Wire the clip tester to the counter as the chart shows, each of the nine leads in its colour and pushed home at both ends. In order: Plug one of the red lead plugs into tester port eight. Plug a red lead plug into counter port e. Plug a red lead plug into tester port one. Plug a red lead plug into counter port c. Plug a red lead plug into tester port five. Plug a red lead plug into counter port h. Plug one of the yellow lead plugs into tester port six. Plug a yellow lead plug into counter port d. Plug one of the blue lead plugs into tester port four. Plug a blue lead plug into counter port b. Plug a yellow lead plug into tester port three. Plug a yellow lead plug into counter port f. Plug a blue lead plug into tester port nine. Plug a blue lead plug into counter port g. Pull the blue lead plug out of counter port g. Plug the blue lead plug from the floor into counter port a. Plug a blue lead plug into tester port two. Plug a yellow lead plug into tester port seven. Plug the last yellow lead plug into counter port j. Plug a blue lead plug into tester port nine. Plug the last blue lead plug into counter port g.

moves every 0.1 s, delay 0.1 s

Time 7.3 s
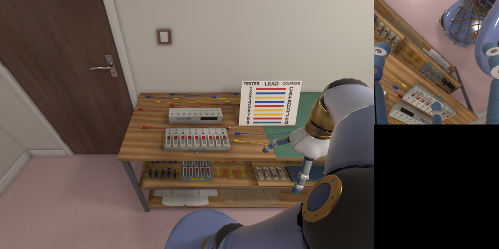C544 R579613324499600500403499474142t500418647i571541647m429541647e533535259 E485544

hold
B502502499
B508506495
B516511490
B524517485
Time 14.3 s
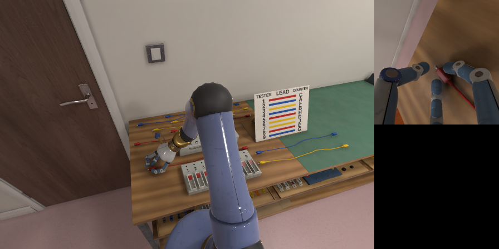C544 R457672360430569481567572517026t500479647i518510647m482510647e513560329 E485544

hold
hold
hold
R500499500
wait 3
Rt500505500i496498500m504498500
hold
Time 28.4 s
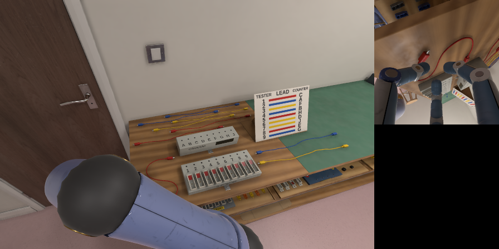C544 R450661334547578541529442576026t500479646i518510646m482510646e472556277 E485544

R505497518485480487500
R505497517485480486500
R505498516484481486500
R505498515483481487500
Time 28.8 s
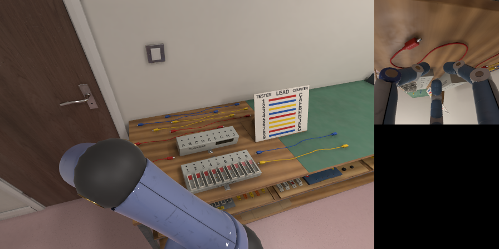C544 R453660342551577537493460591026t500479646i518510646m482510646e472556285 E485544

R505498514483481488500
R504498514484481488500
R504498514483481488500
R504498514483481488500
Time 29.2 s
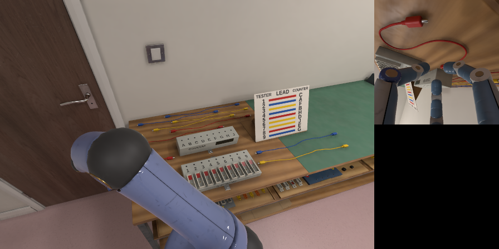C544 R455659348555576533461489592026t500479646i518510646m482510646e473558292 E485544

R504498514483481489500
R504498513482481489500
R504498514482481489500
R504498514482481489500
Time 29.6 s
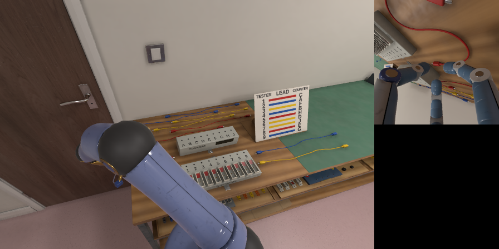C544 R457658354559575529438521575026t500479646i518510646m482510646e473561299 E485544

R504499514481482489500
R505499514481482490500
R505499515481482490500
R506499515481482490500
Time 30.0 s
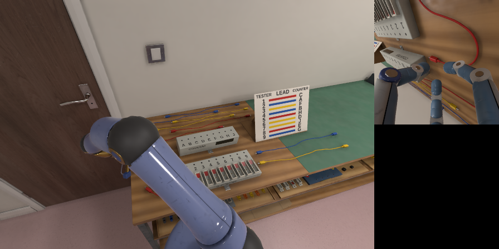C544 R459657360564573524426550545026t500479646i518510646m482510646e474564306 E485544

R506500516480482491500
R507501517480482492500
R509503519481482492500
R510506519482484492500
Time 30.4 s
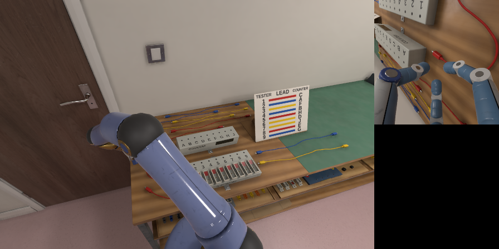C544 R462658367567571520427568506026t500479646i518510646m482510646e475568313 E485544

R512512515486488494500
R512516511492493497500
R507511505497497499500
hold
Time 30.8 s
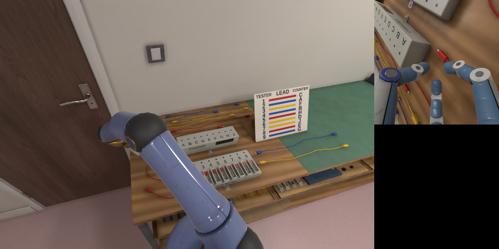C544 R467663373570570518433572483026t500479646i518510646m482510646e476573319 E485544

hold
hold
R510507500500503500500
R519515500500507500500
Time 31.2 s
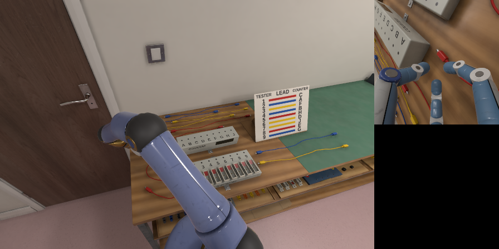C544 R467664373570570518432572483026t500479646i518510646m482510646e476574320 E485544

R519518500500507500500
R515517500500505500500
R511515501500503500500
R506512501
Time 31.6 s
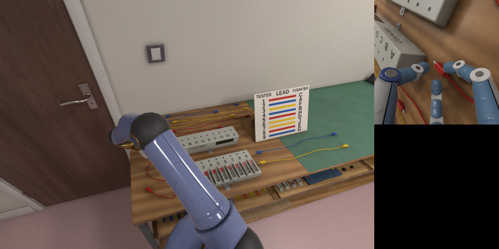C544 R475671373571569511432572489026t500479646i518510646m482510646e477576323 E485544

hold
R501501500
hold
hold
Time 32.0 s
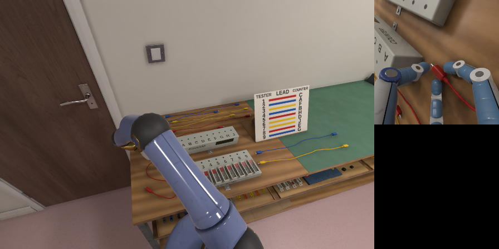C544 R476674373571569511431572489026t500479646i518510646m482510646e477577324 E485544

Rt500502500i498499500m502499500
Rt500504500i496498500m504498500
Ri496498500
Rt500504500i496498500m504498500
Rt500504500i496498500m504498500
Rt500504500i496498500m504498500
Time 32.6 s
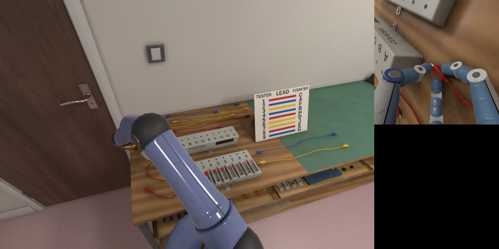C544 R476674373571569511431572489017t500483646i515508647m485508646e477577324 E485544

Rt500504500i499500500m501500500
Rt500504501m499500500
Rt500501499i494497497m505497497
Rt500508495i485492492m515492492
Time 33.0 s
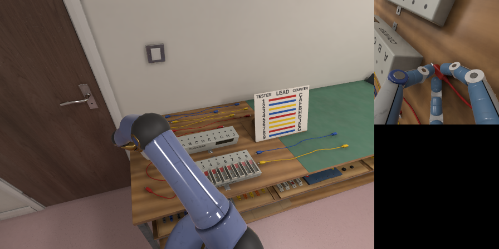C544 R476674373571569511431572489013t500489647i514507647m486508647e477577324 E485544

Rt500515490i476487484m524487484
Rt500518488i471485478m529485478
Rt500514491i471487478m529487479
Rt500512492m529488479
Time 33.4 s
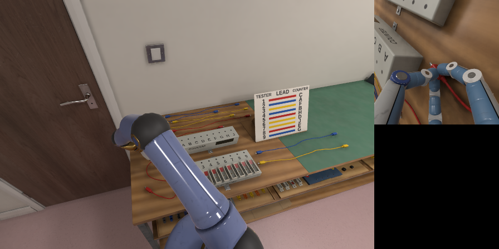C544 R476674373571569511431572489003t500496642i511503645m488503645e477577324 E485544

Ri471488478
hold
Rt500511493m529489479
R500498500i470489478
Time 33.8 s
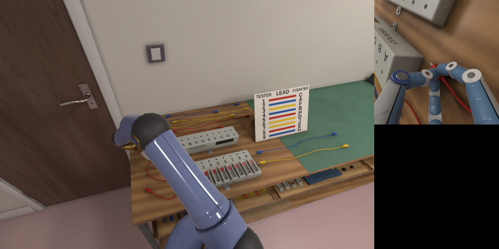C544 R476674373571569511431572489002t500496642i511502645m488502645e477577324 E485544

R500490500
R501480500
R504468500501502504500m530490478
R508459500501504509500
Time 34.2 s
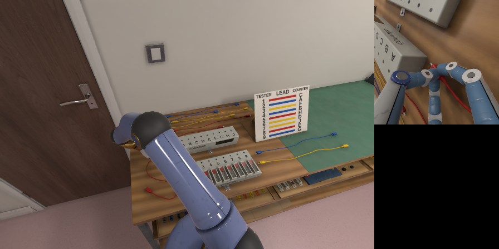C544 R476669373571570511431572489002t500496642i511502645m488502645e479574323 E485544

R516456500501507514500
R523458501502509518500
R532467501502510520500
R539477500502511521500t500510494i469490477m531490478
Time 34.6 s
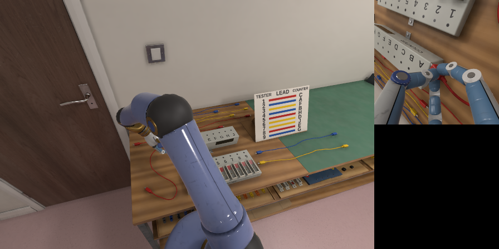C544 R482652373556582507418556498002t500496642i511502645m488503645e493557317 E485544

R542486500503513522500
R544492500504514523500
R545496500504514523500
R545499500505514523500
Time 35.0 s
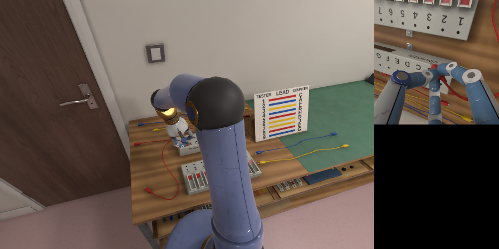C544 R499645373527596504405526517002t500496642i511503645m488503645e514544307 E485544

R545500500506514522500
R546501500506514522500
R546502499507514521500t500509495i468490476m532491477
R547503499508515521500
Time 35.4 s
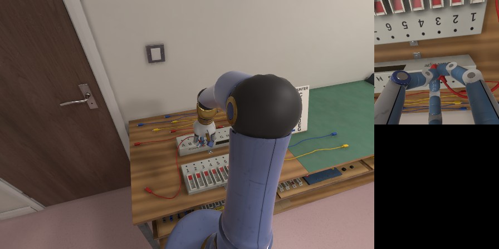C544 R518645374494599511408491538002t500496642i511503645m488503645e527539298 E485544

R548503499508514520500
R550505499509514520500
R552507499509513519500
R552508499509511516500
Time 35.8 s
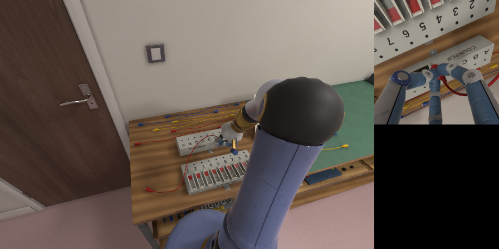C544 R539647374468591527426458553002t500497642i511503645m489503645e538539296 E485544

R548512500508509512500
R541516500506506508500t500507495i468490475
R525520500503503504500
R511521500
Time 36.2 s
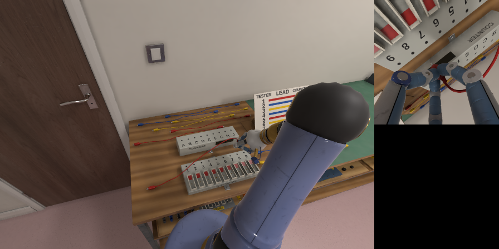C544 R560652375457580543443439556002t500497642i511503645m489503645e552544301 E485544

R503513500500500500500t500507496m532491476
hold
hold
R499500500i467490475
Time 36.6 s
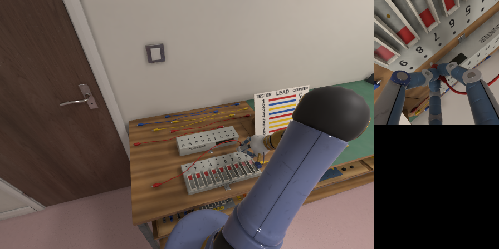C544 R563657375456579543445438556002t500496642i511503645m489503645e557547304 E485544

Rt500506497
Ri467491475
hold
hold
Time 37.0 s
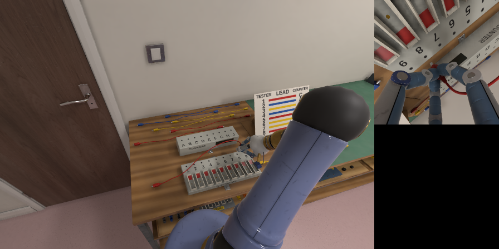C544 R562658375456579543445438556002t500496642i511503645m489503645e557547304 E485544

R501505500
R501510500499500500500
R501511500m533491476
R500509501t500505497
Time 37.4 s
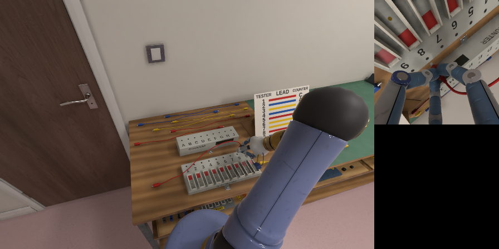C544 R563660375456579543445439556002t500496642i511503645m489503645e558548305 E485544

R499507502m533492476
R499505502
R500504501
R500504500t500505498
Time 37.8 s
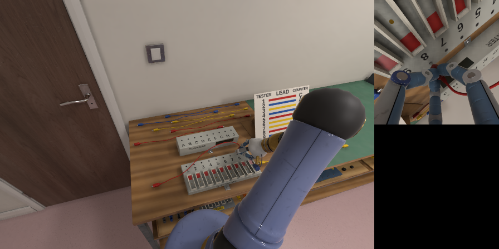C544 R563663375456579543445439556002t500496642i511503645m489503645e560550307 E485544

Ri467491475
Rt500504498
hold
hold
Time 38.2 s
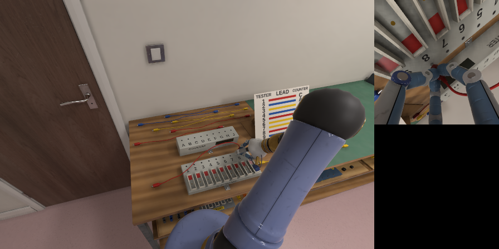C544 R563664375456579543445439556002t500496642i511503645m489503645e560550308 E485544

hold
R499505501
R499507501t500503499
R499509501
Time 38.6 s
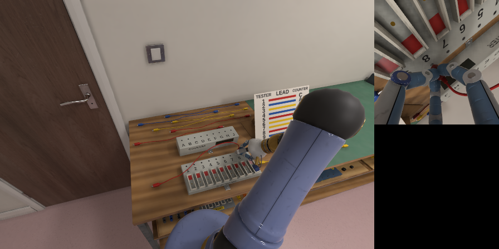C544 R563664375456579543445439556002t500496642i511504645m489504645e560550308 E485544

R499510501
hold
Rt500512491i472486478m528486479
hold
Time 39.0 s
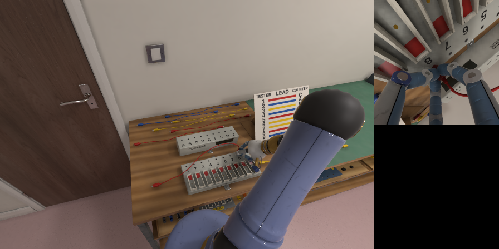C544 R563666375456579543445438556002t500497641i511504645m489504645e561551309 E485544

Rt500511492
Rt500508495i478490485m522490485
R499503502t500503499i492496496m508496496
R499501502t500499500i500500501m500501500
Rt500499500i501501500m499501500
R499501501t500498500m499501500
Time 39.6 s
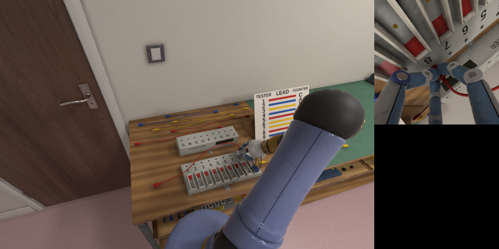C544 R563665375456579543445439556004t500496641i513503646m487504645e561551308 E485544

R499500501t500497500i501502499m499501500
R499499501t500492502i504504500m496503500
R500497500t500486504i505506500m494506500
R501495499t500484505i504505501m496505501
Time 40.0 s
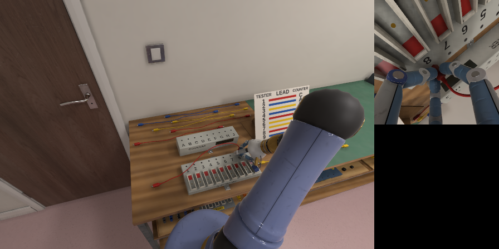C544 R562665375456579543445439556012t500491642i516506646m485506645e561551308 E485544

R503492497t500491503i502503501
R505490495t500497502
R504492496
hold
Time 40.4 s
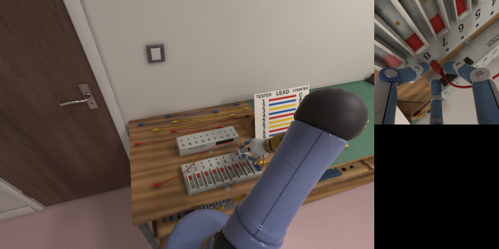C544 R564662374456579543445439556026t500479646i518510646m481510646e560549306 E485544

hold
hold
R506485494
R510470488500500501500
R505463485497503503500
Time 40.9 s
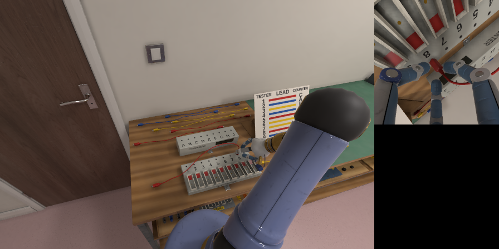C544 R565659372456579543445439556026t500479647i519510647m481510646e558548304 E485544

R495464486492506505500
R478474487488509507500
R464485489485512509500
R460493491482514510500
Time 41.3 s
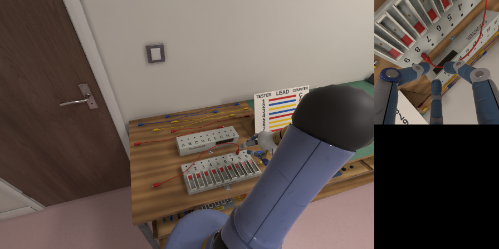C544 R562644366454580539454442567026t500479647i519510647m481510646e550541296 E485544

R461496491481515510500
R463498491480516510500
R464500492480516509500
R466501493479516508500
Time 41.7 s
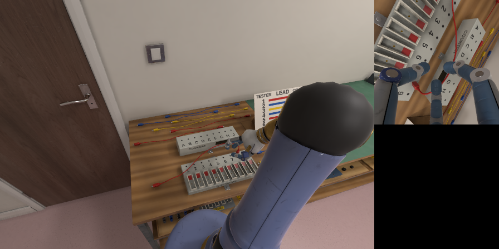C544 R545642362450582527480459589026t500479647i519510647m481510646e542538293 E485544

R467501493479516508500
R468502493479516507500
R469504493479516506500
R469505493479516506500
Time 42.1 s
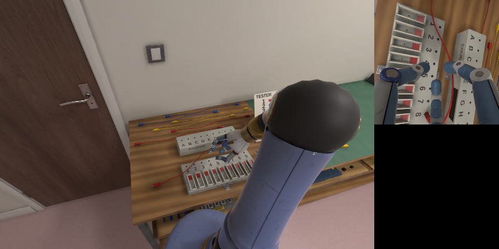C544 R530643358445583513507489599026t500479647i519510647m481510646e538538293 E485544

R469505493478516505500
R469506493478516504500
R469506493478516503500
R469507493478516502500
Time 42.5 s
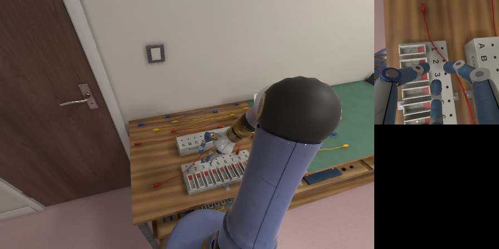C544 R516645355441581499530523593026t500479647i519510647m481510646e536539297 E485544

R468508493478516502500
R467510492478515501500
R465511492478515500500
R463512492478515500500
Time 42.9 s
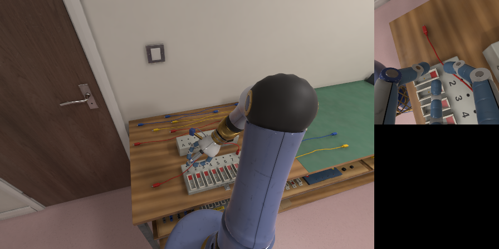C544 R501649351438577486549552570026t500479647i519510647m481510646e534541304 E485544

R462513491479514499500
R462517490481512499500
R464519490484510499500
R472521492490506499500
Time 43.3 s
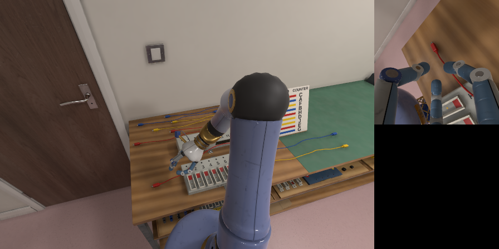C544 R484655347435572475561569538026t500479647i519510647m481510646e529546313 E485544

R481521494495503500500
R491513497
R498503499
hold
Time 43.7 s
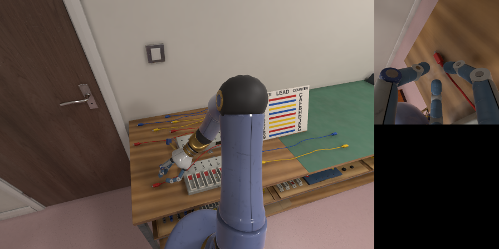C544 R475664344434569471564572527026t500479647i519510647m481510646e526550320 E485544

hold
R489504495502499496500
R479509490503498493500
R479513489503497493500
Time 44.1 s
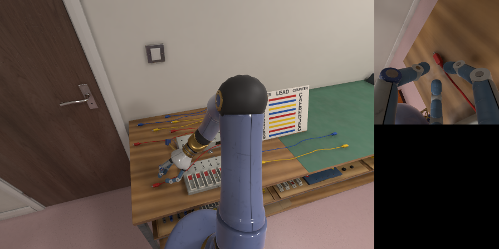C544 R473664343435571472565571528026t500479647i519510647m481510646e525550319 E485544

R485514493503498495500
R491513496
R496511498
R500506499
